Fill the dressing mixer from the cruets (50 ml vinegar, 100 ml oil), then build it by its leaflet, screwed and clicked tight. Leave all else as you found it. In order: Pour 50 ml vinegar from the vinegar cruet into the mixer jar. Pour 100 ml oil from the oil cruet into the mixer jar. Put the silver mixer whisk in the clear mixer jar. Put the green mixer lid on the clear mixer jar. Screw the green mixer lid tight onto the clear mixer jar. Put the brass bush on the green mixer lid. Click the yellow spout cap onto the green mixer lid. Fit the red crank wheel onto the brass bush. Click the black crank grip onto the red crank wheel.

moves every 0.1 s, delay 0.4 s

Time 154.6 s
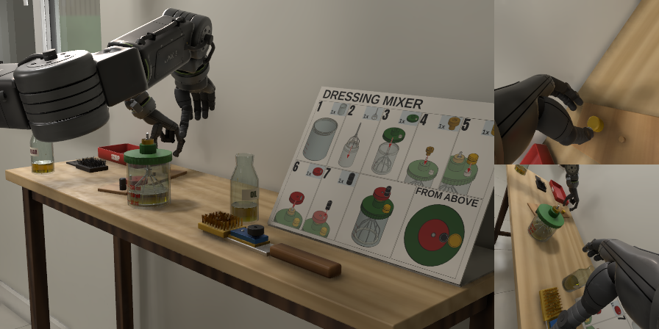C512 R472546542500600509505491599080t513475594i517604595m503604596r489605593l476599576e443521449 L446583675500600500407500462035t513485605i520437605m505437605r492466555l482467550e353537643

hold
hold
hold
hold
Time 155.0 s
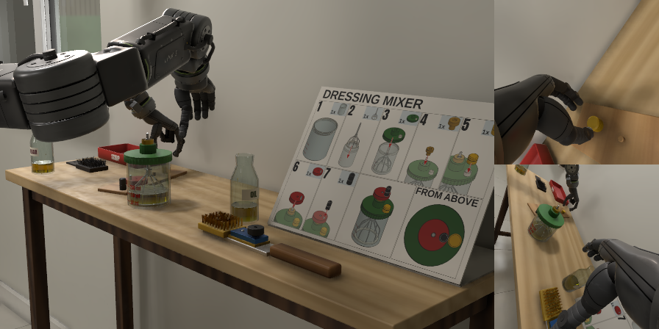C512 R472546542500600509505491599080t513475594i517604595m503604596r489605593l476599576e443521449 L446583674500600500407500462035t513485605i520437605m505437605r492466555l482467550e353537643

hold
hold
hold
hold
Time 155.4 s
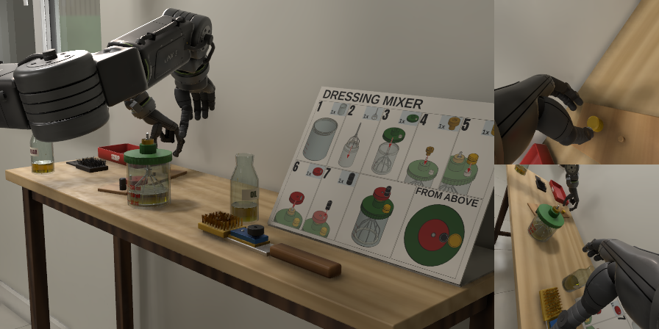C512 R472546542500600509505491599080t513475594i517604595m503604596r489605593l476599576e443521449 L446583674500600500407500462035t513485605i520437605m505437605r492466555l482467550e353537643

hold
hold
hold
hold
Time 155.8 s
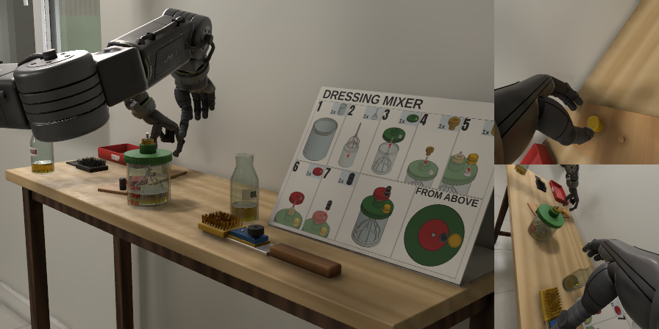C512 R472546542500600509505491599080t513475594i517604595m503604596r489605593l476599576e443521449 L446583674500600500407500462035t513485605i520437605m505437605r492466555l482467550e353537643

hold
hold
L498506499
L498512499
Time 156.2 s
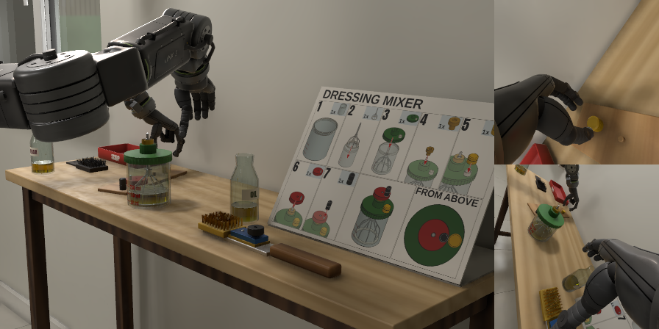C512 R472546542500600509505491599080t513475594i517604595m503604596r489605593l476599576e443521449 L446583674500600500407500462035t513485605i520437605m505437605r492466555l482467550e353537643

L498517499
L498518499
L498516500
L498512500
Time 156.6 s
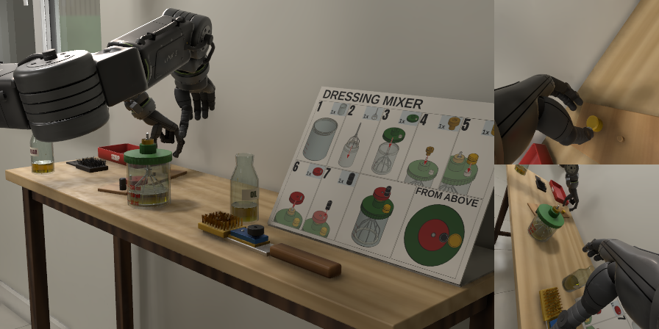C512 R472546542500600509505491599080t513475594i517604595m503604596r489605593l476599576e443521449 L446585674500600500407500462035t513485605i520437605m505437605r492466555l482467550e353538643

L498507500
L498503499
hold
Lt500497500i500503500m500503500
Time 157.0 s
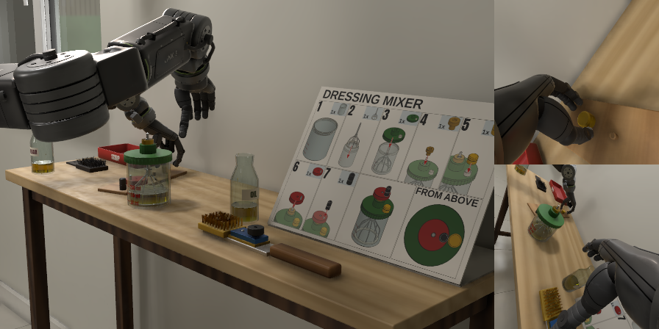C512 R472546542500600509505491599080t513475594i517604595m503604596r489605593l476599576e443521449 L446590674500600500407500462035t513485605i520437605m505437605r492466555l482467550e353540642

Lt500495500i500505500m500505500
Lt500495500i500505500m500505500
Lt500495500i500505500m500505500
Lt500495500i500505500m500505500
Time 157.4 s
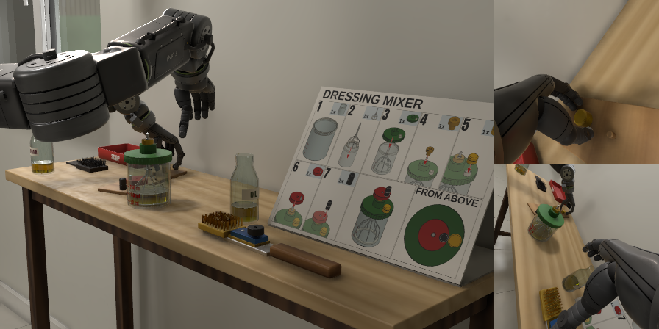C512 R472546542500600509505491599080t513475594i517604595m503604596r489605593l476599576e443521449 L445592674500600500407500462035t513485605i520437605m505437605r492466555l482467550e353541642

Lt500495500i500505500m500505500
Lt500495500i500505500m500505500
Lt499500500i500505500m500501500
Lt500493498i500503499m500503499
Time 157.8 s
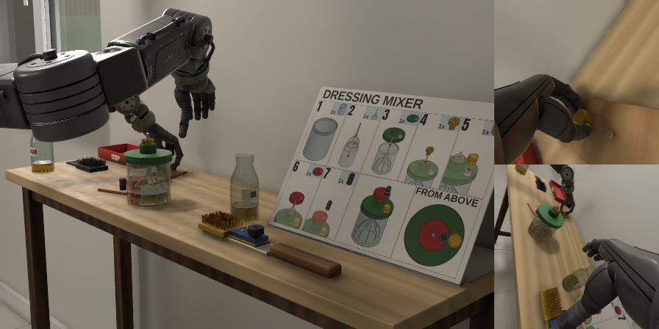C512 R472546542500600509505491599080t513475594i517604595m503604596r489605593l476599576e443521449 L445592674500600500407500462023t513479605i520443605m505443605r492466555l482467550e353541642

Lt501485495i499505498m500505497r500500497l500500498
Lt502482494i499505497m500507497
Lt501487496i499505498m500506497
Li499506498r500500498l500500498
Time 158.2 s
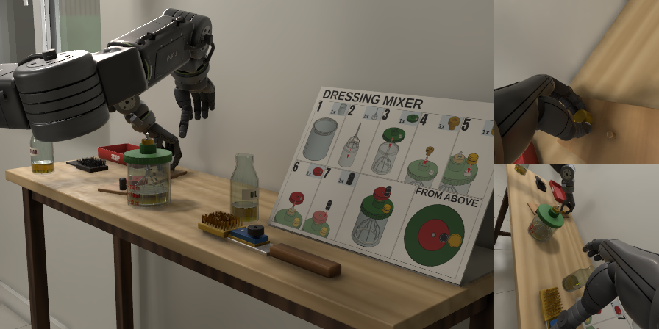C512 R472546542500600509505491599080t513475594i517604595m503604596r489605593l476599576e443521449 L445592674500600500407500462018t513478605i520447606m505446606r492466555l482467550e353541642

Lr500500498
Lr500500498l501500498
Lt501487496i499507498r500500498l501499498
Lm499507497r500500498
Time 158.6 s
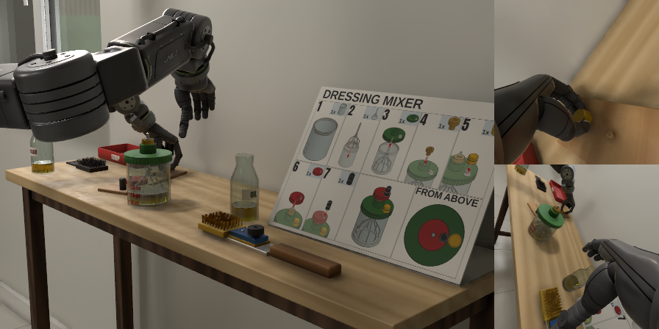C512 R472546542500600509505491599080t513475594i517604595m503604596r489605593l476599576e443521449 L445592674500600500407500462016t513475604i520447605m506446605r492466553l482467548e353541642

Lr500500498l500500498
Lt502486496r500499498l500500498
L499493500
L499485499t502485495i498507498m500507497r500499499l500499499
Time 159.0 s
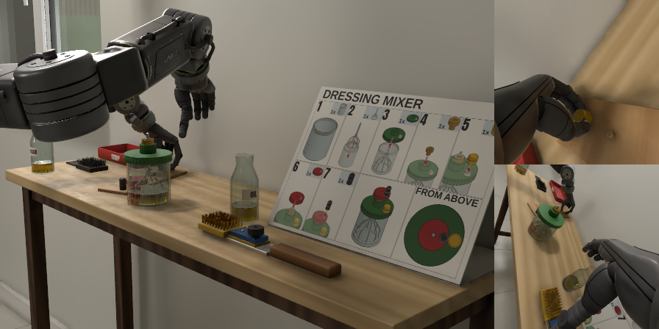C512 R472546542500600509505491599080t513475594i517604595m503604596r489605593l476599576e443521449 L445592674500600500407500462016t513475604i520447605m506446605r492466550l483466545e353541642

L498475497500501500500t501485495r500499499
L498466494
L498455491500502500500
L498446488500503500500t501484495i499509497m500508497r499499499e496474505
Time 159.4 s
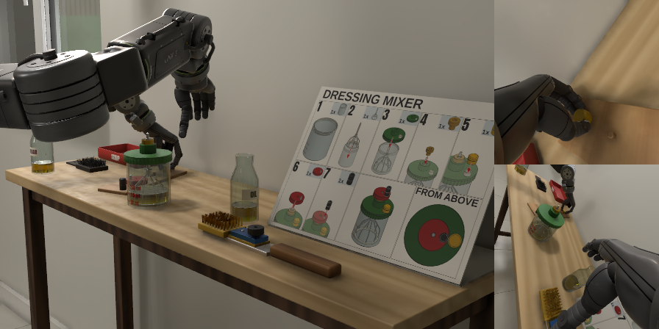C512 R472546542500600509505491599080t513475594i517604595m503604596r489605593l476599576e443521449 L446591674500600500407500462016t514475604i520447605m505446605r492465548l482466543e353541642

L497442481500505500500e495473505
L497443473500507500500e496472505
Re501499502 L497452463500510500500
L497463452499512501500
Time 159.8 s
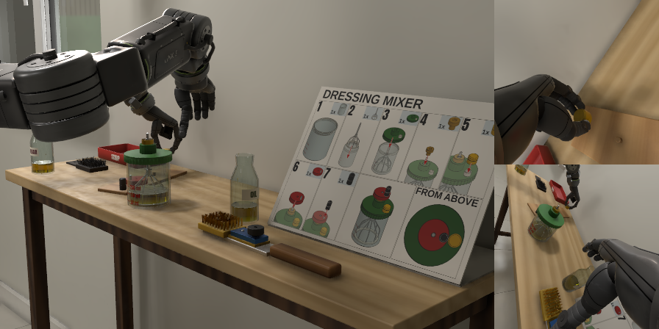C512 R472546542500600509505491599080t513475594i517604595m503604596r489605593l476599576e443521449 L446578672500600500407500464016t514475604i519447605m505446605r492465547l482465543e352536644

L496474444499514501500
L495485439499516501500
L495490437500517500500
L496493436499517500500
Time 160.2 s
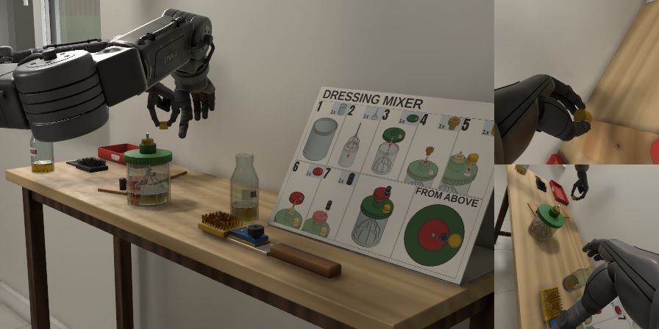C512 R472546542500600509505491599080t513475594i517604595m503604596r489605593l476599576e443521449 L445558660500600501403501475015t514475604i520447605m505446605r491464547l482465543e349525646

L496494435499517500500
L496495436499516500500
L496500444499514500500
L497506456499511500500
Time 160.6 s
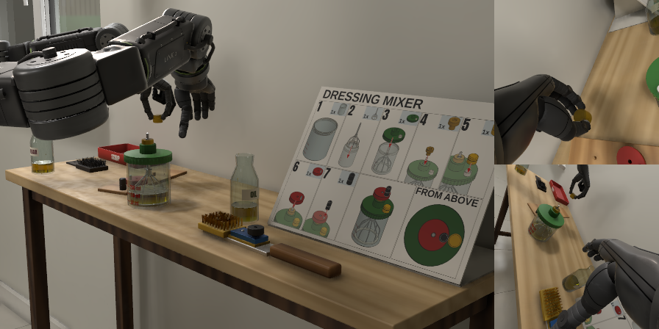C512 R472546542500600509505491599080t513475594i517604595m503604596r489605593l476599576e443521449 L445554641500600501400500491015t514475604i520447605m505446605r491464547l482465543e348524646

L498513473499507500500
L498517487
L498514496
Lt500483494
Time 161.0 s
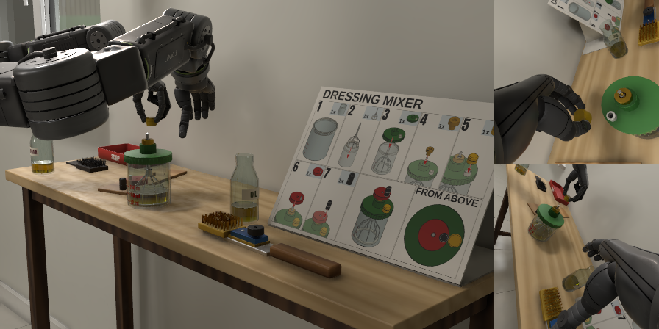C512 R472546542500600509505491599080t513475594i517604595m503604596r489605593l476599576e443521449 L444553620500600501400500509015t514475604i520447605m505446605r491464547l482465543e350524645

hold
hold
hold
hold
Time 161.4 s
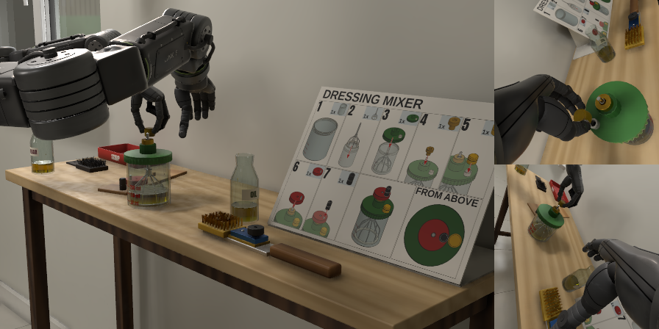C512 R472546542500600509505491599080t513475594i517604595m503604596r489605593l476599576e443521449 L444558615500600500401500513015t514475604i520447605m505446605r491464547l482465543e351527644

hold
hold
hold
hold
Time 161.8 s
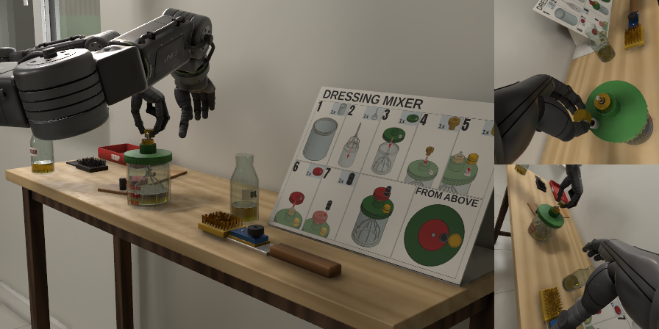C512 R472546542500600509505491599080t513475594i517604595m503604596r489605593l476599576e443521449 L444558615500600500401500513015t513475604i520447605m505446605r491464547l482465543e351528644

hold
hold
hold
hold
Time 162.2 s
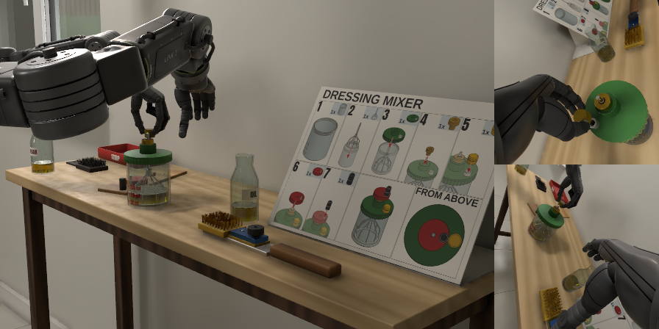C512 R472546542500600509505491599080t513475594i517604595m503604596r489605593l476599576e443521449 L444558615500600500401500513015t513475604i520447605m505446605r491464547l482465543e351528644

hold
hold
hold
hold
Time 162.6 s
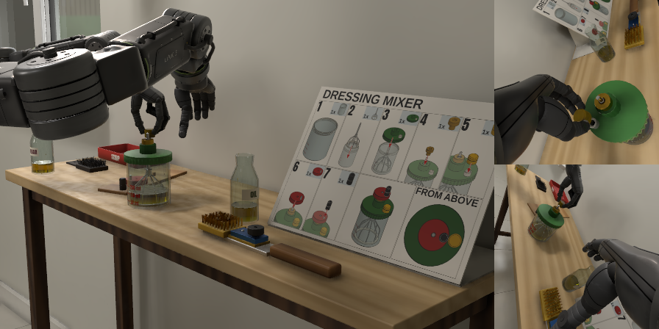C512 R472546542500600509505491599080t513475594i517604595m503604596r489605593l476599576e443521449 L444558615500600500401500513015t513475604i520447605m505446605r491464547l482465543e351528644

hold
hold
hold
hold
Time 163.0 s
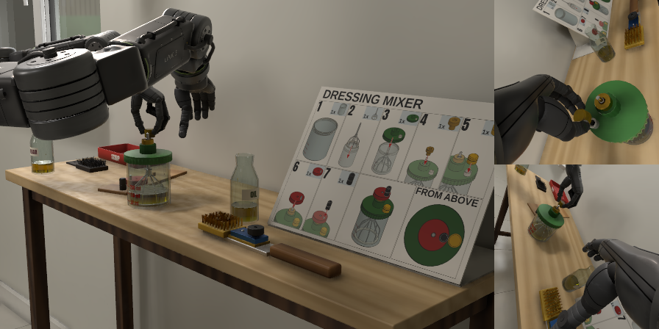C512 R472546542500600509505491599080t513475594i517604595m503604596r489605593l476599576e443521449 L444558615500600500401500513015t513475604i520447605m505446605r491464547l482465543e351528644

hold
hold
hold
hold
